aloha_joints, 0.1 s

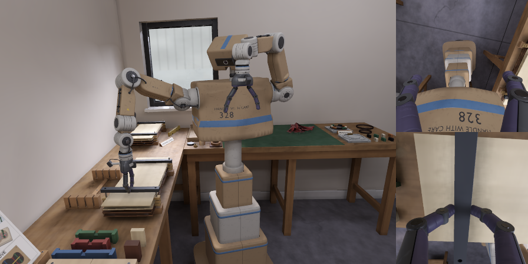R joints -31 125 -27 107 -24 13 -49, 236 -572 126, 0 -1 -100, -97 23 0, 19, tips 0 -18 146, 0 18 146. L joints 164 -19 -127 79 -9 77 -44, 280 -51 465, 0 0 -100, 0 -100 0, 126, tips 0 75 146, 0 -74 147. Torso joints 619. Base. Camera 1303 -426 688, -94 16 -29, 18 98 -5
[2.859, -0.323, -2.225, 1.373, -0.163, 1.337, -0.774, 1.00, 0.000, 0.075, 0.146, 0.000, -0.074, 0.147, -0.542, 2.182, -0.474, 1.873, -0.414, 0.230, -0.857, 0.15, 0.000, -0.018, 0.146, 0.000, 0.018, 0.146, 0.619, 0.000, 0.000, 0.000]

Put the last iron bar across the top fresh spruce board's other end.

[2.859, -0.323, -2.225, 1.374, -0.163, 1.337, -0.774, 1.00, 0.000, 0.075, 0.146, 0.000, -0.074, 0.147, -0.585, 2.159, -0.445, 1.859, -0.410, 0.209, -0.860, 0.04, 0.000, 0.009, 0.132, 0.000, -0.020, 0.123, 0.619, 0.000, 0.000, 0.001]
